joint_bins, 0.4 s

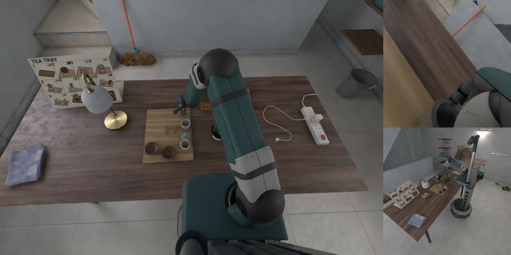R joints -22 53 104 -14 0, 596 230 51, 0 0 -100, 93 37 0, 24, tips 15 19 124, 15 72 125, 6 44 67. Torso joints 663. Base. Head 0 60. Camera 7 173 848, 50 0 -87, 0 -100 0

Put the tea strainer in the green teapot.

132 102 136 146 128 23 127 128 128 128 128 128 128 128 126 128 128 128 128 128 128
